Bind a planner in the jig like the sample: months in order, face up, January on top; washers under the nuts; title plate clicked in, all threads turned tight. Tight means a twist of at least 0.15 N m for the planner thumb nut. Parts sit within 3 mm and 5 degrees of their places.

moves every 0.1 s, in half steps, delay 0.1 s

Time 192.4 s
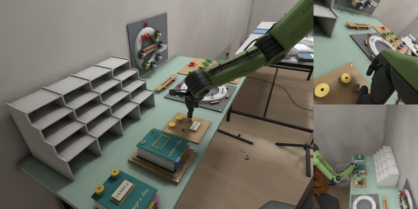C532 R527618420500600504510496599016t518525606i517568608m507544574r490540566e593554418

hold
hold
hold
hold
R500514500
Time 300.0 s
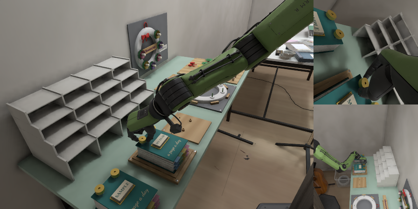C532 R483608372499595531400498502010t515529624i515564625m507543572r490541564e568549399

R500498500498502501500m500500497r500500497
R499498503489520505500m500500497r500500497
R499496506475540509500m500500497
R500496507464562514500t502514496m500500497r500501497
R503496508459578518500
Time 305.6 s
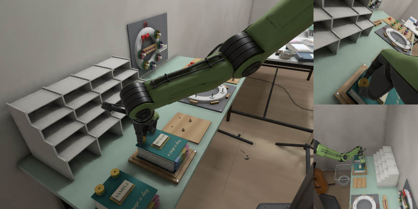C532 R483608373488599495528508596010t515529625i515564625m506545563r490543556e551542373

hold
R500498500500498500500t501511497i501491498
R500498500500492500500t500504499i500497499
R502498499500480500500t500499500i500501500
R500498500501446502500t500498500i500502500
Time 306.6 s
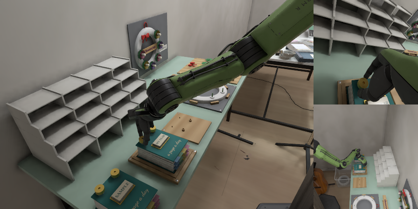C532 R483608373493600494442501581016t515525625i515568625m506545563r490543556e566549396

R496500491535402488500m500498508r500499505
R498502489544408483500m500500505r500499506
R499504491541424482500m500501504r500499505
R500506493532444486500t500501500m500500502r500499504
R501502494519468492500m500500502
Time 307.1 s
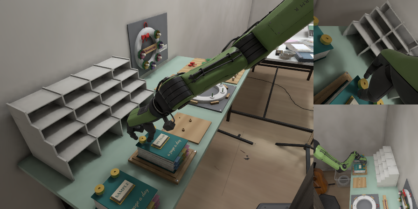C532 R483608372499596528400497507017t515524625i515568625m507543572r490540565e568549399

Rm500500502r500500501
hold
hold
Rt500506500i500496500
hold
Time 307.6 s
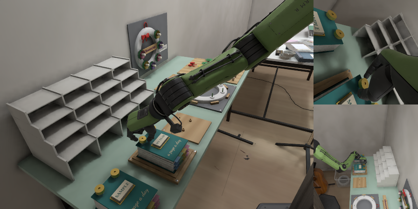C532 R483608372499595531400498502015t515526625i515568625m507543574r490540566e568549399

R500500500t500506500i500496500
Rt500500499i500496500
Rt500504499i500498500
Rt501508498i501494499m500500498r500500498
R499500503494510502500t501510498i501494498m500500497r500500497
R501498504483530507500t501510498i501493498m500500497
R500496507470552513500m500500497r500500497
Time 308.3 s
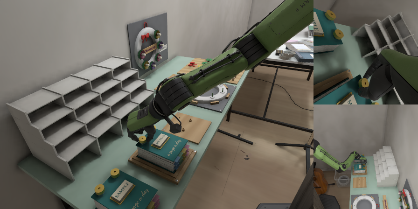C532 R483608372500596527400497508010t515529625i515564625m507543572r490540564e568549399

R501498509461570517500m500500497r500500497
R503498508459582518500m500500497
R503498508464590514500t503509498m500500497r500501497
R503500505473594506500
R504500502481596501500m500500497r500501498
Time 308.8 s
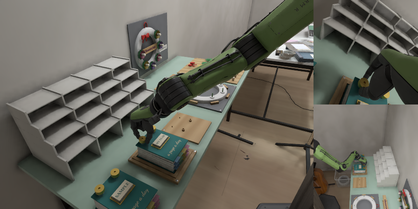C532 R483608373493600494439500579009t513529625i516564625m507544567r490541559e565549394

R503500501486596497500
R499498498491596497500
R499496498494588499500t506509498m500501499r500501499
R499498498498574501500
R499498498500550500500
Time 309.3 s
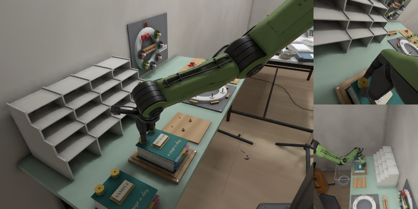C532 R484608373488599493512508599009t511530624i515564625m507544565r490542558e553544375

R498498501500522500500
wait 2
Rt505507499i500495499
Rt502502500i500498500
Rt500499500i500501500
R497498499t500498500i500502500
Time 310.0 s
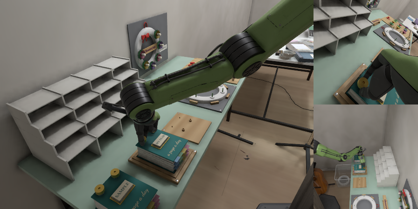C532 R484608373488599495528508596011t511528625i515565626m507544565r490543557e551543373

Rt500497500i500504500
Rt500496500i500505500
Rt502495500m500499504r500499504
Rt503497500m499500506r500498506
Rm499499507r500498507
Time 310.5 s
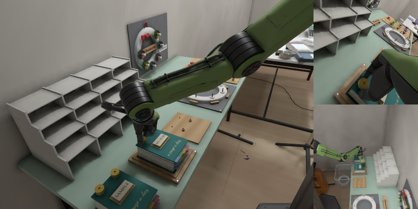C532 R483608373487599495528508596019t513523625i515570625m507544568r490541561e551542373

Rm500500505
Rr500500503
Rt501500500m500500502
R501496502r500500501
R501484504502494499500
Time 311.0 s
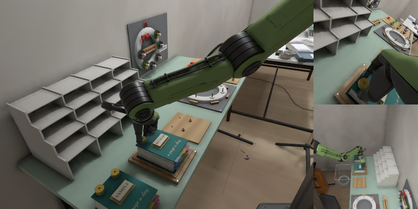C532 R483608373487599495528508596019t515523625i515571626m506543573r490541566e551543373

R497474509503488498500m500500501
R496478515504482499500
R493488519504476499500
R494494521503470498500
R493492522505466497500
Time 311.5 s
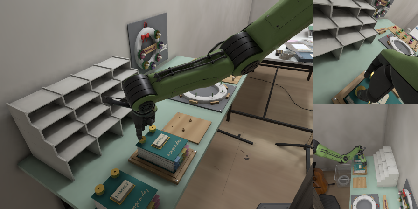C532 R482603377490599496508505600019t515523625i515571626m506543574r490540566e553544380

R493488526508454497500
R496486529511442495500
R499484527514436493500
R502484521519434492500
R507490514521432491500
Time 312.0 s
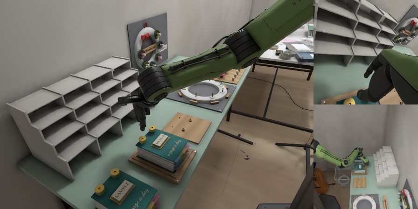C532 R482599385496600506450493586019t515523625i515571626m506543574r490540566e560545395

R509496511519432489500
R512502504521434488500
R516508502521434488500
R519510499522436490500
R521510496521438491500
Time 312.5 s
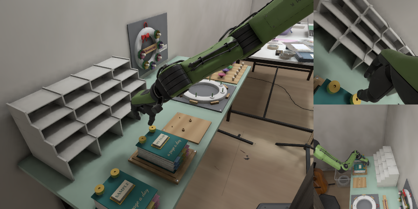C532 R486600387497597525408487538019t515523625i515571626m506543574r490540566e568543410

R519508492516450492500
R516508492513462494500
R513506494511470495500
R513506494511472495500
R513510494509474496500
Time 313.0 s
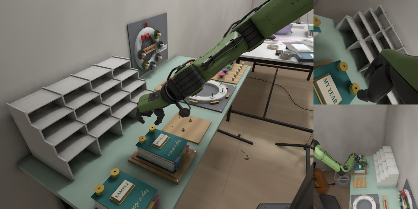C532 R489601385492594534401489505019t515523625i515571626m506543574r490540566e572540417

R511516495507478496500
R508526497502486496500
R502532499498494497500
R500522500
hold
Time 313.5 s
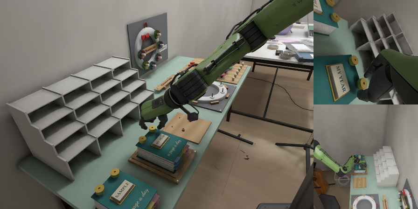C532 R491607385491593535400493493019t515523625i515571626m506543574r490540566e574542416

R502500499500500500500
R502500499
Rt500506500i499496500
Ri500495500
Rt500506500i500495500
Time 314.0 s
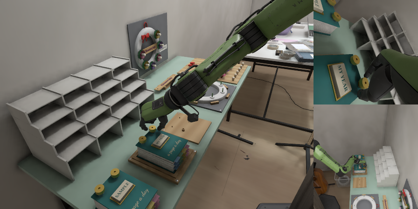C532 R491608385491593535400493493014t515527625i515568626m506543574r490540566e574542416

Rt500506500i500494500
Rt500501500i500494500
Rt500503499i500497499
Rt500507498i501493498m500500499r500500499
Rt501513496i502489496m500500497r500500497
R500500500500504500500t501514496i502487496
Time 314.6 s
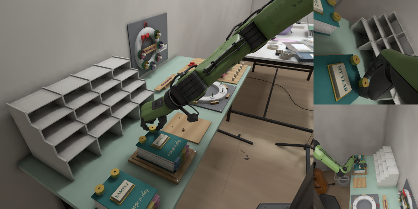C532 R491608385491593535400493493010t515529625i515564625m506543573r490540565e574542416

R498500501494522499500t501515496i502487496m500500497r500500497
R496498501487546499500t501514496m500500497r500500497
R497498502481568503500m500500497
R498498504475582509500m500500497r500500497
R500498507473588513500
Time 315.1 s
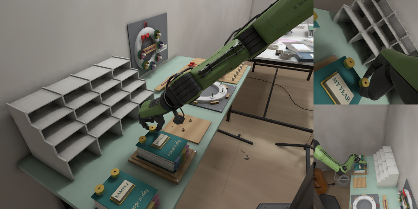C532 R491608385503597522409493542009t513530624i515564625m507544569r490540560e571546408

R502498506477590516500m500500497r500501497
R503498505483590511500
R502498503490592507500
R501498502495594503500t503513496m500500497r500501498
R503500501498594501500
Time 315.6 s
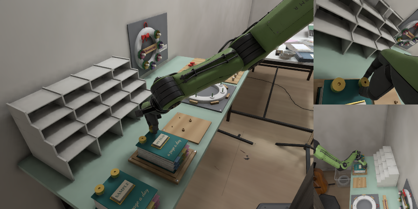C532 R491608385504600505475496597009t514530624i515564625m507544565r490542557e561548391

R503500501502592506500
R503498501506590513500m500501499r500501499
R504498499509574518500
R504500499511554519500
R504500499506530513500
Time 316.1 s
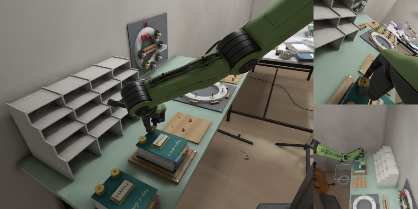C532 R491608385496600509547494588009t515530624i515564625m507544563r490543556e550541375

R502498499503510505500
hold
R500500500500500500500
hold
hold
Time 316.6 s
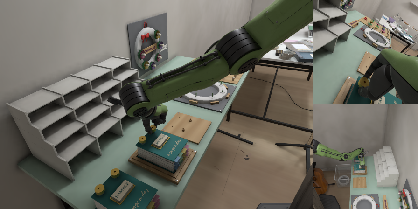C532 R491608385494599510552494585009t515530624i515564625m507544563r490543555e549541374

R500500500498494497500t502510498i501490498
R501498502497482492500t500503499i500497499
R499498503492450484500t500499500i500501500
R498500504490420478500t499498500i500502500
R499498503493406483500t499497500i500503500
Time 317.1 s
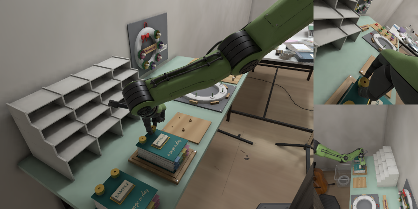C532 R491608385504600504508495600013t515528625i515566625m507545563r490543555e554544381

R500498500497400492500
R501500497501398497500
R498500497505400497500t500499500m500499502r500499502
R498500494512400492500t500499500m500499506r500499505
R497502492518402488500r500499505
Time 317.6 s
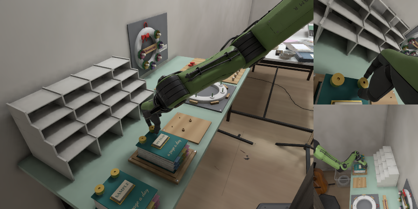C532 R491607386503599512429493570015t515526624i515568625m507544565r490542557e568547403

R497502492526404485500i500501500m500500506r500499505
R500502493529408486500m500500502r500499505
R503502493524422493500m500500502r500499505
R505502497518438498500m500500502
R503502498510466501500
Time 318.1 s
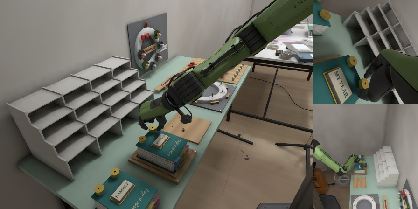C532 R491607385493593535400493498016t515525624i515569625m507543571r490541565e573543415

R502502499503490501500m499500502
Rm499500502
Rm500500502
Rt500505500i500496500
Ri500495500m500501501
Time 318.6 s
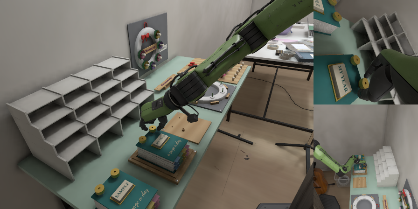C532 R491608385491593536400493493015t515526624i515569625m506543573r490541566e574542416

Rt500505500i500495500
Rt500500499i500495500
Rt500502499i500498499
Rt501507498i501493498m500500499r500500499
Rt501513497i502489496m500500497r500500497
Rt501514497i502488497
R500500500498504501500m500500497r500500497
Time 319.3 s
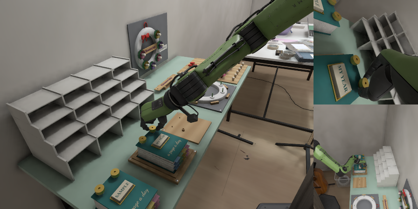C532 R491608385491593536400493493009t515529624i516564625m506544572r490541564e574542416

R498500501493522500500m500500497r500500497
R497500502487546499500m500500497
R497498502481568503500i501488496m500500497r500500497
R498498504474582508500
R500498507473588513500t503512496m500500497r500501497
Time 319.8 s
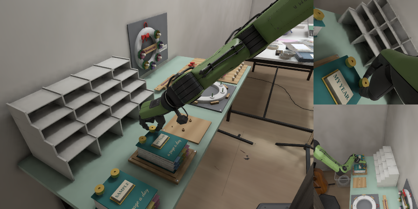C532 R491608385502597525406493534009t514530624i515564625m506544568r490541560e571546408

R502498506477590516500
R503498505483590511500
R502500503490592507500t503512497m500500497r500501498
R501500502495594503500
R501498502498594501500
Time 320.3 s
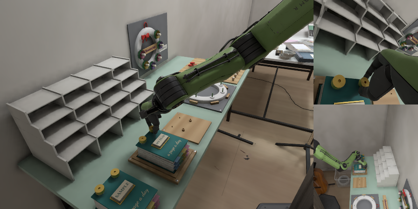C532 R491608385504600505466496594009t515530624i515564625m507544564r490542556e561548391

R503498501502594506500
R504500499506590513500
R504500499509574518500
R504500499511554519500
R504500499506530513500
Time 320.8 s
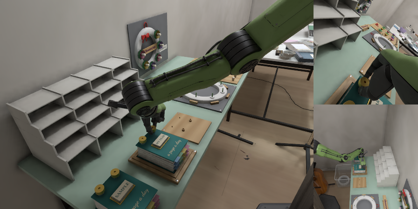C532 R491608385497600508544494590009t516530624i515564625m507544563r490543556e550541375

hold
hold
R500500500499494498500t500509498i501491498m500501500
R501500502497482492500t500503499i500497499
R499498503492450484500t500499500i500501500m500499500
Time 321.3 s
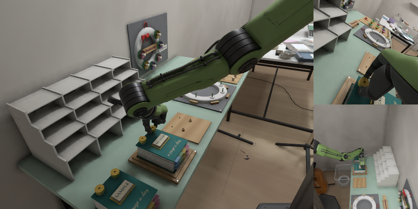C532 R491608385496600509546494589010t516530624i515564625m507545563r490543556e550541375

R497498502490420478500t500498500i500502500m500499500
R499500503493404483500t499497500i500503500
R500500500497400492500
R501500497501398497500i500501500
R498498497506400498500t499499500m500500503r500499503
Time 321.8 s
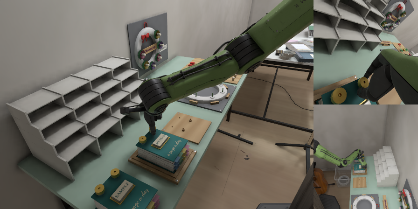C532 R491608386504600506470496595014t516526624i515568625m507544563r490543556e564548395

R497500495513400491500t499499500m500499506r500499505
R497502492520402487500i500501500m500500509r500499506
R497502492526404485500m500500506r500499506
R500502493530408487500t500499500r500499505
R503502493524422493500m500500502r500499504
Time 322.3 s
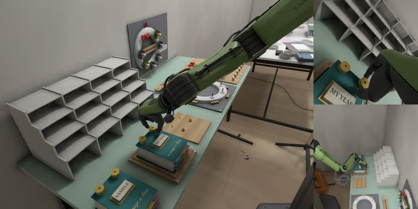C532 R490607385501597526405493531016t515525624i515569625m507543571r490541563e572545411

R505502497516440499500m500500502
R503502498510466501500m500500502
R502502499503488501500m500501502
hold
hold
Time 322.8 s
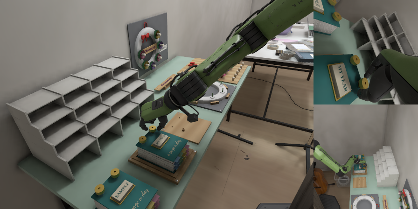C532 R491608385491593536401493492016t515525624i515569625m507543573r490540566e574542416

Rt500504500i500497500
Rt500505500i500496500
Ri500496500
Rt500504500i500496500
Rt500499500i500496500
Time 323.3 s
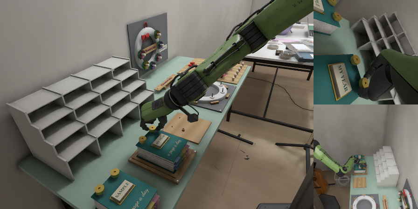C532 R491608385491593535400493493011t515528625i515565626m507544574r490540566e574542416

Rt500502500i500498500
Rt500507498i501494498m500500499r500500499
Rt501512497i502490497m500500497r500500497
R500500500500504500500t501514496i502489496
R498500501494524499500i502488496m500500497r500500497
R497500502487546499500m500500497r500500497
R497498502481566503500m500500497
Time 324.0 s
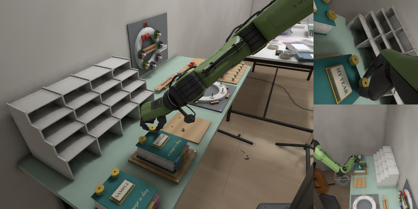C532 R491608385499595530402494518009t514530624i516564625m507544570r490540561e573544413

R499498506475582509500i501489497m500500497r500500497
R500498507473588513500
R502498506477590516500t503513496m500500497r500501497
R503498505483592511500
R502498503490592507500
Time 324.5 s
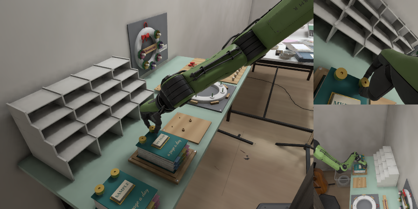C532 R491608385503600508443495582009t515530624i515564625m507544566r490541558e566548400

R501500502495594503500m500500497r500501498
R501500502499594503500
R503498501503592508500
R504498499506588513500t502512497m500501499r500501499
R504500499509574518500
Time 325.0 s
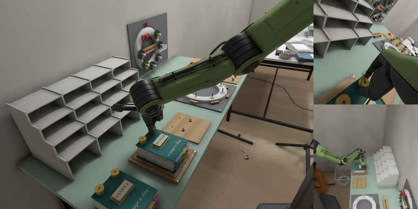C532 R491608385501600505527495596009t515530624i515564625m507544563r490542556e552543379

R503500498511556519500
R503500498506530513500
hold
hold
R501500502498494497500t501509498i502491498
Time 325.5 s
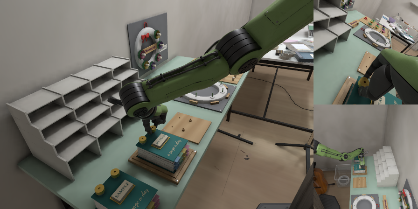C532 R491608385494599510551494586009t516530624i515564625m507545563r490543555e549541374

R501498502497482492500t500503499i500497499
R499498503492452484500t500499500i500501500
R497500502490420478500t499498500i499502500
R499500503493404483500t499497500i500503500
R500498500497400492500
